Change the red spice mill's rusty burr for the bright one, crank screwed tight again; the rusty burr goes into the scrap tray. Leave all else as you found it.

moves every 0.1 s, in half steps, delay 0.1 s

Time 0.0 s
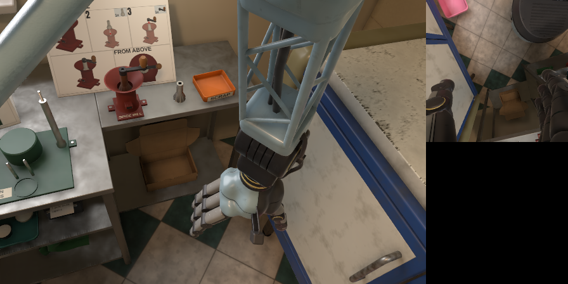C553 R535661322500600500400500500152t500408676i530590678m500590678r470590678e505486286

hold
B504500495
B513500483
B526499467
R502502502 B537498453
B545498444
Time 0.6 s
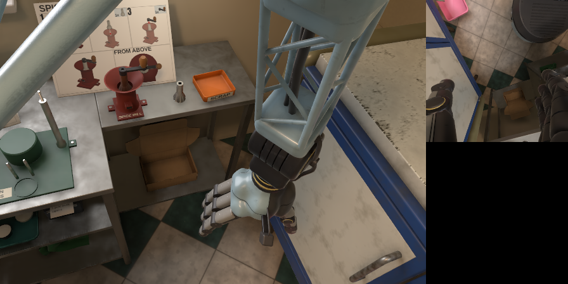C553 R542661322501600500400501507152t500408676i530590678m500590678r470590678e509486288

R502500498 B549497439
B550497437
B546498443
R500500500 B539498452
B529499464
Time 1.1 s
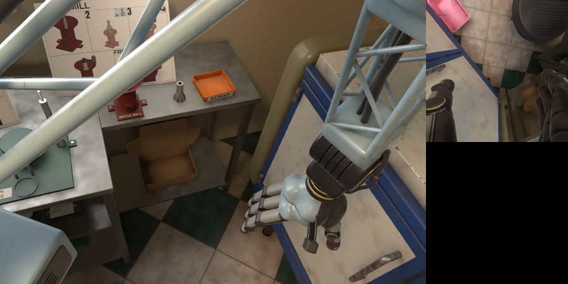C553 R565661319500600500404500529152t500408676i530590678m500590678r470590678e525486292

B516500481
R498498500
R496498500
hold
hold
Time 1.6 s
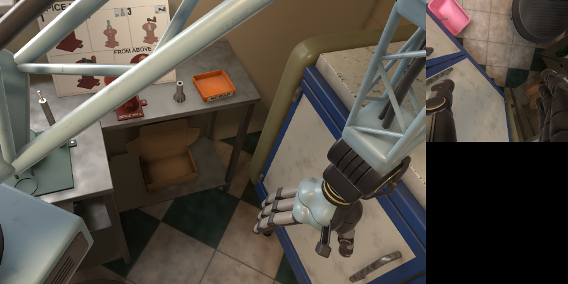C553 R570661318500600500406500534152t500408676i530590678m500590678r470590678e530486293

hold
hold
hold
hold
R478498524500502500500t500503500i500497500m500497500r500497500
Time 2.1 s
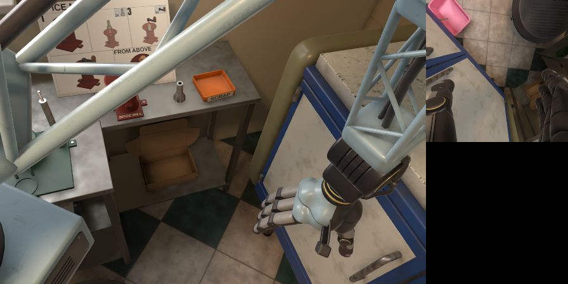C553 R570661318500600500406500534152t500408676i530590678m500590678r470590678e530486294

R457496551500504500500t500507500i500493500m500493500r500493500
R441496571500506500500t500509500i500491500m500491500r500491500
R434496579500508500500t500510499i500490499m500490499r500490499
R432494582500508500500t500509499i500490499m500490499r500490499
R430494582498506500500t500508500i500490500m500490500r500490500
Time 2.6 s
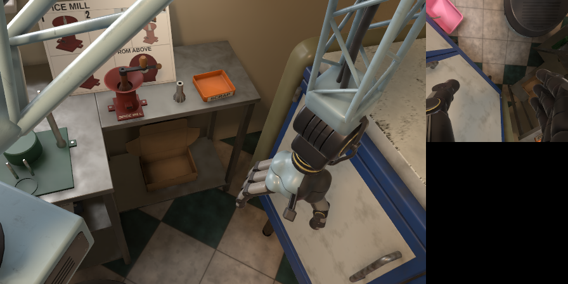C553 R557660334501600500408500539135t500419676i530578678m500578678r470578678e524484306

R430496582500506500500t500507500i500490500m500490500r500490500
R432496582500506500500t500507500i500489500m500489500r500489500
R432494582500508500500t500507500i500489500m500489500r500489500
R432494582500508502500t500508499i500489500m500489500r500489500
R430496582500506502500t500508499i500489500m500489500r500489500
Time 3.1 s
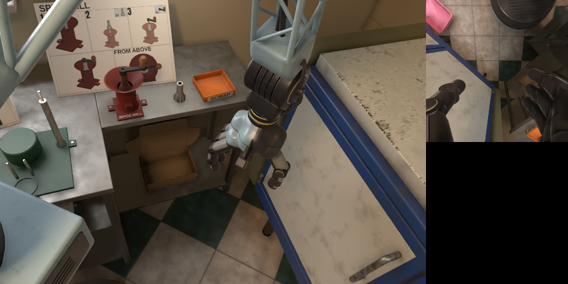C553 R538659356501600500411501545109t500429676i530561678m500561678r470561678e511482325

R432496582500506500500t500509500i500489500m500489500r500489500
R432496582500506500500t500509500i500489500m500489500r500489500e440500563
R430496582500506500500t500510500i500488500m500488500r500488500
R432496582500506500500t500510500i500488500m500488500r500488500
R432496582500508500500t500510500i500488500m500488500r500488500
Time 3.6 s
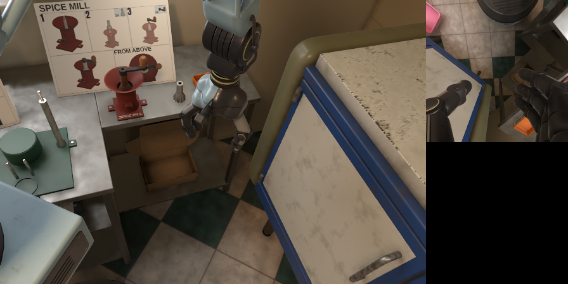C553 R519658379501600500414501551079t500442676i530544678m500544678r470544678e496482342

R432496582500508500500t500510500i500489500m500489500r500489500
R432494582502506500500t500511500i500495500m500495500r500495500
R432494582502506502500t500511500i500496500m500496500r500496500
R432496582500506502500t500512500
R432496582500506500500t500503500i500499500m500499500r500499500
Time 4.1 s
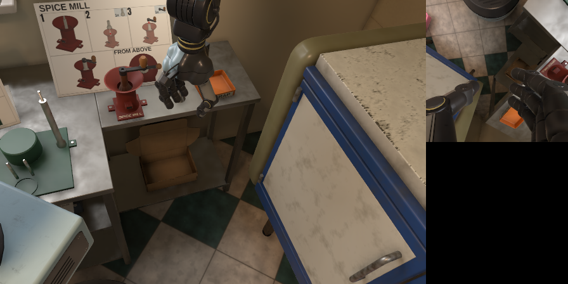C553 R500656401500600500418500557053t500457676i530533678m500533678r470533678e481483354

R430496584500508500500t500507498i500495499m500495499r500495499
R430496582502508500500t500502500i500499500m500499500r500499500
R434496581502506500500t500505500e441518536
R434496581500506500500t500501500i500501500m500501500r500501500
R430496584500506500500t500509498i500496499m500496499r500496499
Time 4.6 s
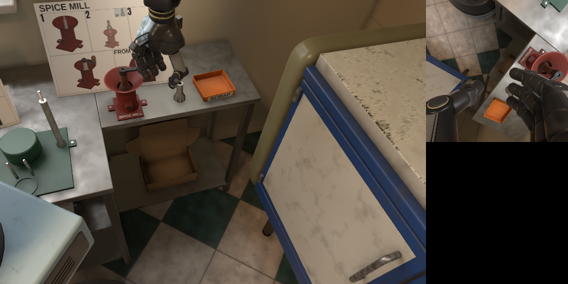C553 R482655424500600500421500562043t500464676i530531678m500531678r470531678e465488364

R430496582502506500500t500501500i500501500m500501500r500501500
R432498580502508500500t500501500i500500501m500500501r500500501
R432504582500508500500t500499501i500503501m500503501r500503501
R436512579500506500500
R450522560502504502500i500501500m500501500r500501500
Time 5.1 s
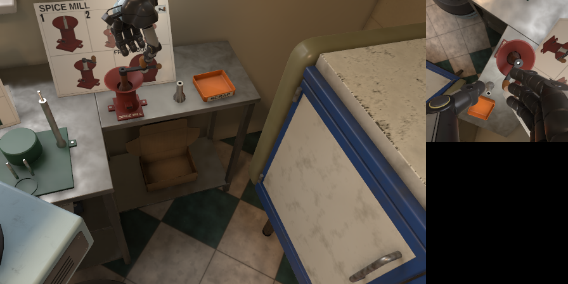C553 R463655446500600499426501567041t500466675i530531678m500531678r470531678e451496374

R470528537
R488520515502502500500
R496508504
hold
hold
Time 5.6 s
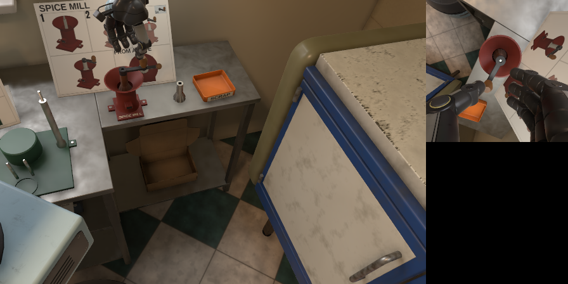C553 R457660454500600500427501569042t500466676i530532678m500532678r470532678e446503379

hold
hold
R503520494
R509540487
R507550491
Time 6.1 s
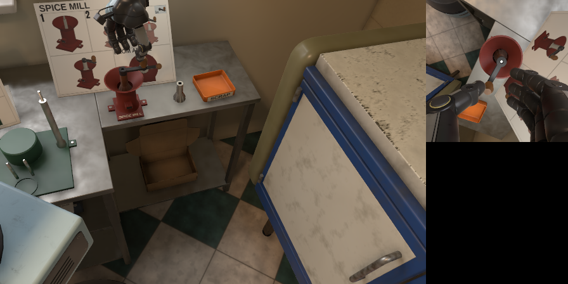C553 R458663453500600500427500569042t500466676i530532678m500532678r470532678e447504380

R502542500
R501526514
R501508530
R491500547e487526513
R478498561e478532516
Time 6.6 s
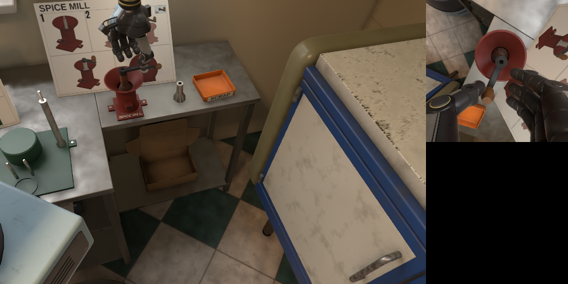C553 R458670456500600500427500569042t500466676i530532678m500532678r470532678e448511384

R450500564e466534518
R427500554e452532517
R408500528
R401498498
R410498465
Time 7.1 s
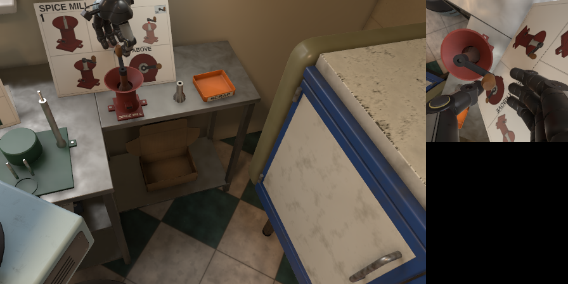C553 R441670468500600499427500569043t500465676i530532678m500532678r470532678e437519388

R427498437t500502500
R457498414
R486498405t500502500
R527498409t500502500
R558500422t500501500
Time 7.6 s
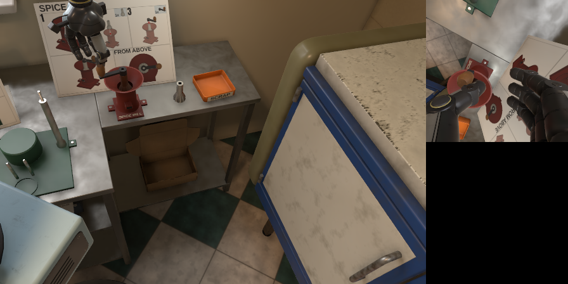C553 R428670449500600501427500568041t500467676i530532678m500532678r470532678e428508382

R583500447
R594500474t500499500
R597500508t500498500e563506503
R591500539e555520510
R569500567t500497500e542536520
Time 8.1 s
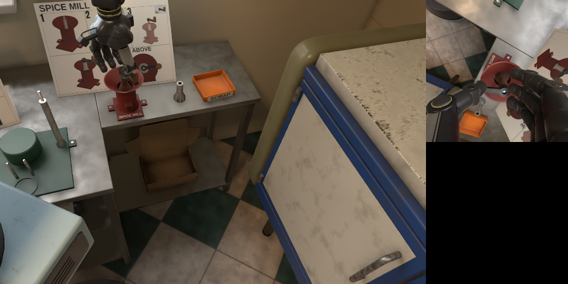C553 R451670442500600500427500569040t500469676i530532678m500532678r470532678e442503379

R543500586t500497500e523546526
R504500596t500497500e497552528
R470500594e477552527
R437500573e458542522
R415500549e445526514
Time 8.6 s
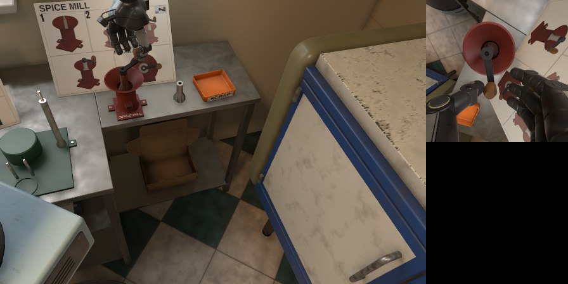C553 R454670465500600499428501569044t500464676i530532678m500532678r470532678e446515386

R403500516t500501500e438506504
R402498486t500503500e439488494
R415498455e448468483
R434498430t500504500e459456476
R467498411t500504500e479448472
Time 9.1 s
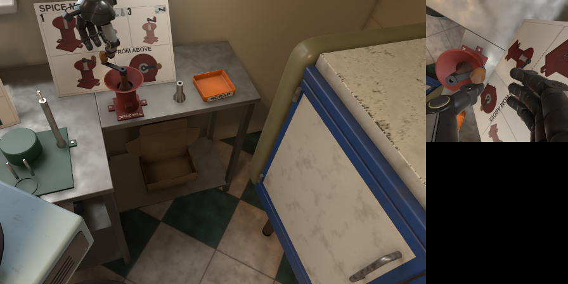C553 R430670462500600500427500569044t500464676i530532678m500532678r470532678e431516386

R500498403e499448470
R539498411e526454475
R567500427e546466483
R588500457e561480492
R597500486t500498500e566496499
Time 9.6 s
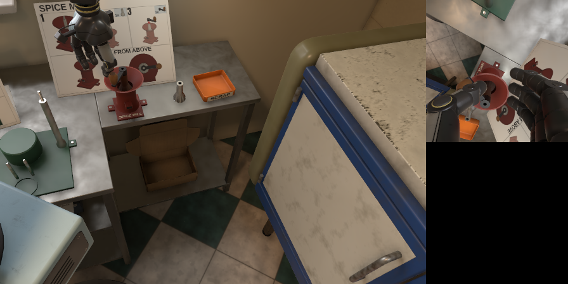C553 R437670440500600501427500568039t500469676i530532678m500532678r470532678e433503379

R597500520e565512505
R585502547t500497500e556526512
R560502574t500497500e536540520
R532500591t500497500e515548527
R492500595t500497500e491552529
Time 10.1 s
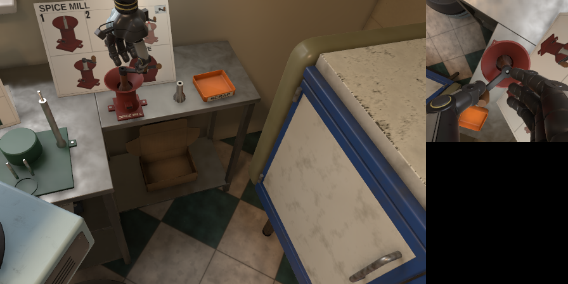C553 R458670451500600500427500569041t500467676i530532678m500532678r470532678e448507382

R459498589e471548527
R428498566e452536519
R410500540t500501500e441520510
R402500504e438500500
R405498476t500503500e441480490
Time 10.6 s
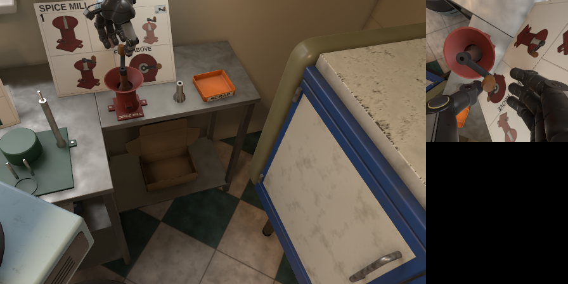C553 R443670469500600499428501569045t500463676i530532678m500532678r470532678e439519388

R420498446e452464481
R444498421t500504500e465452473
R478498408t500504500e487448471
R512498404e507450473
R550500416e532458479
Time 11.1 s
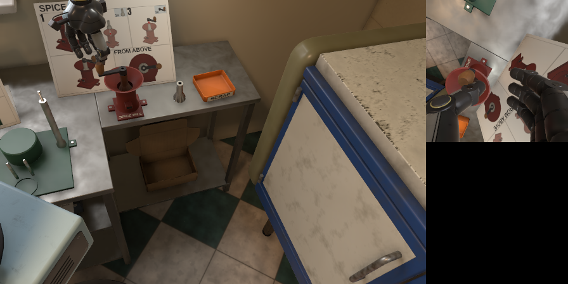C553 R428669451500600501427500568041t500467676i530532678m500532678r470532678e428509382

R576500436e551470485
R591500468t500499500e564486493
R596500498e566502501
R583500524t500498500e555514506
R562500536t500497500e541520510
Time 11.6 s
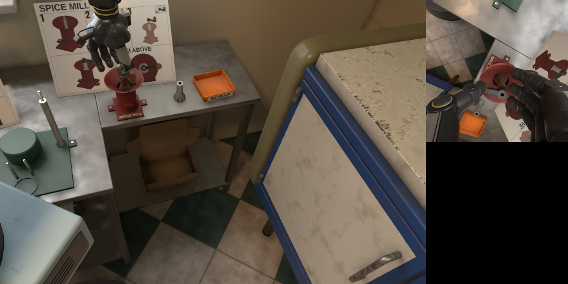C553 R449669441500600500427500569039t500469676i530532678m500532678r470532678e441502379

R540500538t500497500e525520511
R526500536t500497500e513518511
R515500533t500497500e507516509
R511500529e505516508
R507500527e503514508
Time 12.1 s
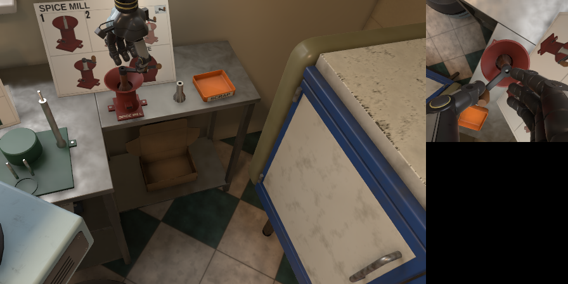C553 R457669450500600500427500569042t500466676i530532678m500532678r470532678e448507382

R505500530e501514508
R512500535e505520510
R520502540e509524511
R515502525t500501500e509516507
R505500510e504504502
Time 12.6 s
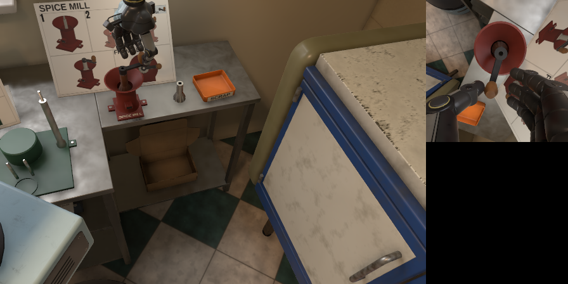C553 R461670459500600500427500569043t500465676i530532678m500532678r470532678e450513384

hold
Rt500501500
hold
Rt500514500i500491501m500491501r500491501
Ri500488499m500484495r500488499
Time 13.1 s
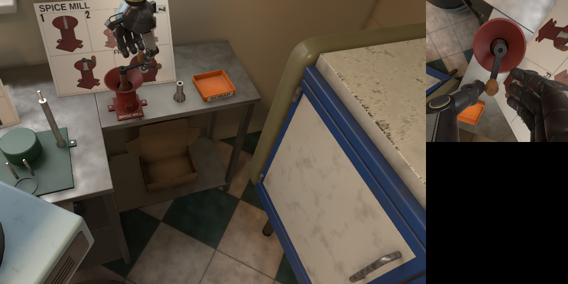C553 R461670460500600500427500569042t500466676i530531678m500531678r470531678e450513385

Ri500487498m500484495r500487498
Ri500486497m500484494r500486497
Rt500506499i500488497m500484493r500488497
Rt500508499i500488497r500488497
Rt500512498i500491498m500486494r500491498
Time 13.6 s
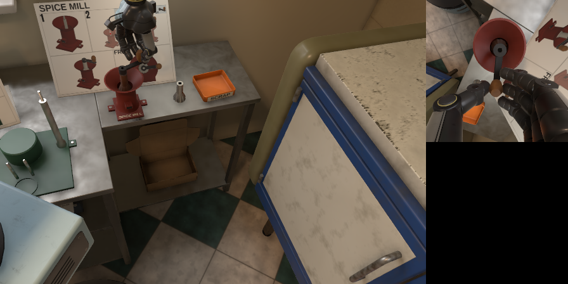C553 R461670460500600500427500569019t500476677i530512676m500518675r470512676e450513385

Rt500515496
Rt500517495
Rt500518494
hold
hold
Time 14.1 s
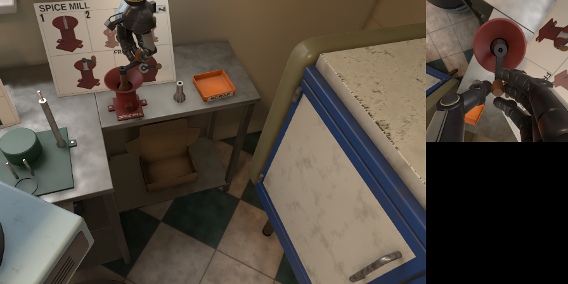C553 R461670460500600500427500569018t500480677i530504674m500522676r470504674e450513385

R498490500
R498480500
R500474500
R500476500
R500486500
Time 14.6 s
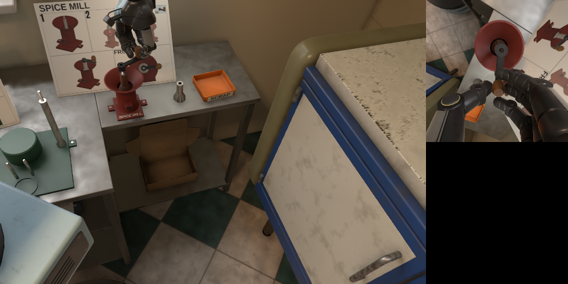C553 R461666460500600500427500569018t500481677i530504674m500522676r470504674e450511383

hold
hold
R481486492498484502500
R458478482496468504500
R435492475496452504500
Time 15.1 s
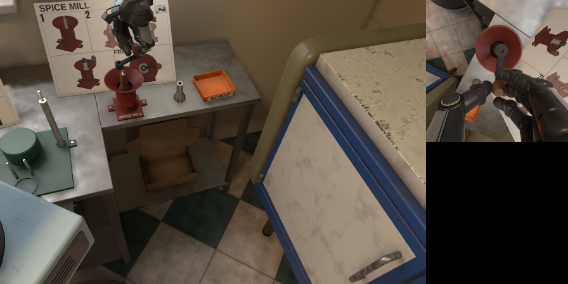C553 R458663458499600499422500563018t500481677i530504674m500523676r470504674e450509382

R418516470494440505500
R412532469492434503500e477514510
R410536467492432503500e469520513
R410538465490432503500
R412544465490434501500
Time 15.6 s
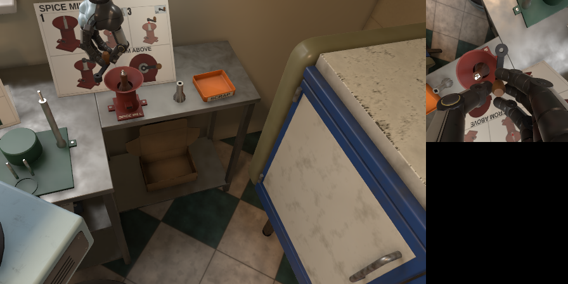C553 R435669450499600492400499509018t500481677i530504674m500523676r470504674e446509383

R416556469492438501500
R421568472494442499500
R431580475496450498500
R446590480496462498500
R466598485498474500500
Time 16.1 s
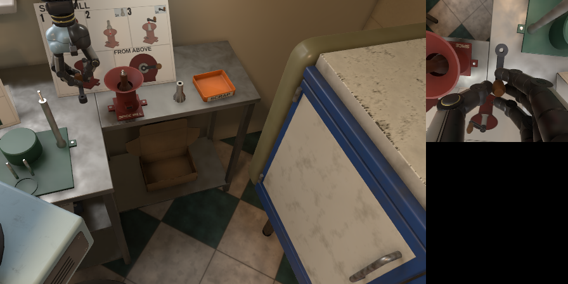C553 R415687443505599487410499457018t500481677i530504674m500523676r470504674e434522389

R481598492498486500500
R495578494500494500500
R502554496
R504534496
R504524496
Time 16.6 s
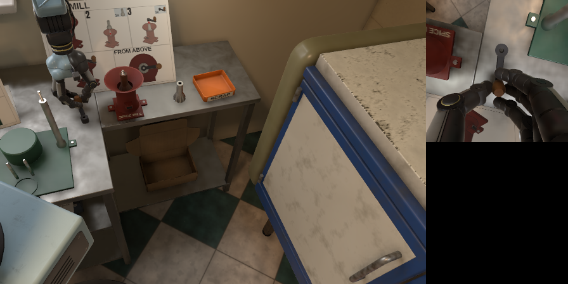C553 R411708441507599486415498448018t500481677i530504674m500523676r470504674e430541395

R502512498
hold
hold
hold
Rt500485499i500511502m500509500r500511502
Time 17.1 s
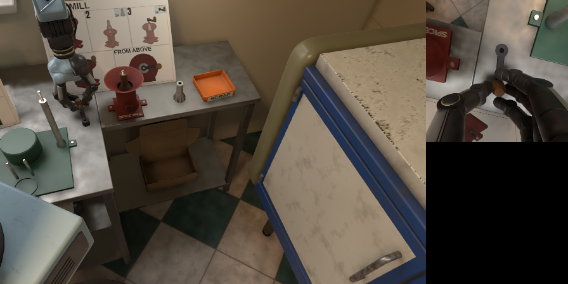C553 R411710440507599486415499448018t500481676i530504674m500523676r470504674e429543395

Rt500488497m500508499
Rt500490496i500511502m500508498r500511502
R500500500t500487499i500512502m500509500r500512502
Rt500493501i500512501m500504502r500512501
Rt500497502i500512501m500501503r500512501
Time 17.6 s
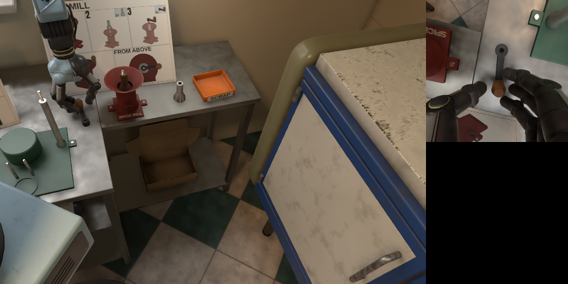C553 R411711440507599486415499448043t500467674i530520677m500533675r470520677e429543395

Rt500501502i500511501r500511501
Rt500502501
hold
hold
R500466500
